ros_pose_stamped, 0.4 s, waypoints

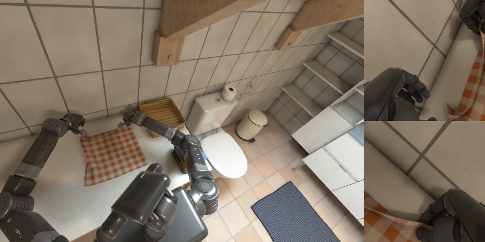R 660 -144 24, 9 1 -100, 99 10 9, 0, tips 15 41 124, 21 54 126, 4 48 125, -13 47 122, -27 49 110. L 651 120 113, 14 -1 -99, -79 60 -12, 34, tips 15 -23 124, 21 -71 125, 4 -71 125, -13 -72 122, -28 -74 109. Base. Camera -13 90 994, 45 -46 -76, -48 -85 23
right_pose: {position: {x: 0.6602, y: -0.1437, z: 0.0241}, orientation: {x: 0.669, y: 0.742, z: 0.032, w: 0.030}}
right_gripper: {position: 0.0000}
right_thumb: {thumb_x: 0.0151, thumb_y: 0.0407, thumb_z: 0.1239}
right_index: {index_x: 0.0207, index_y: 0.0539, index_z: 0.1262}
right_middle: {middle_x: 0.0042, middle_y: 0.0485, middle_z: 0.1248}
right_ring: {ring_x: -0.0126, ring_y: 0.0468, ring_z: 0.1219}
right_little: {little_x: -0.0273, little_y: 0.0493, little_z: 0.1095}
left_pose: {position: {x: 0.6515, y: 0.1196, z: 0.1132}, orientation: {x: -0.448, y: 0.891, z: -0.035, w: 0.064}}
left_gripper: {position: 0.0336}
left_thumb: {thumb_x: 0.0153, thumb_y: -0.0226, thumb_z: 0.1244}
left_index: {index_x: 0.0213, index_y: -0.0709, index_z: 0.1251}
left_middle: {middle_x: 0.0041, middle_y: -0.0714, middle_z: 0.1253}
left_ring: {ring_x: -0.0129, ring_y: -0.0715, ring_z: 0.1218}
left_little: {little_x: -0.0278, little_y: -0.0738, little_z: 0.1094}
base: {forward: 0.0000, left: 0.0000, turn_left: 0.000}

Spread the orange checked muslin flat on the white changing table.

right_pose: {position: {x: 0.6608, y: -0.1437, z: 0.0237}, orientation: {x: 0.669, y: 0.742, z: 0.035, w: 0.035}}
right_thumb: {thumb_x: 0.0163, thumb_y: 0.0533, thumb_z: 0.1192}
right_index: {index_x: 0.0203, index_y: 0.0453, index_z: 0.1228}
right_middle: {middle_x: 0.0045, middle_y: 0.0453, middle_z: 0.1237}
right_ring: {ring_x: -0.0127, ring_y: 0.0475, ring_z: 0.1220}
right_little: {little_x: -0.0272, little_y: 0.0493, little_z: 0.1095}
left_pose: {position: {x: 0.6521, y: 0.1145, z: 0.1038}, orientation: {x: -0.324, y: 0.939, z: -0.033, w: 0.110}}
left_gripper: {position: 0.0337}
left_thumb: {thumb_x: 0.0155, thumb_y: -0.0224, thumb_z: 0.1244}
left_index: {index_x: 0.0213, index_y: -0.0710, index_z: 0.1251}
left_middle: {middle_x: 0.0042, middle_y: -0.0715, middle_z: 0.1253}
left_ring: {ring_x: -0.0128, ring_y: -0.0716, ring_z: 0.1218}
left_little: {little_x: -0.0277, little_y: -0.0735, little_z: 0.1094}
base: {forward: 0.0003, left: 0.0000, turn_left: 0.000}
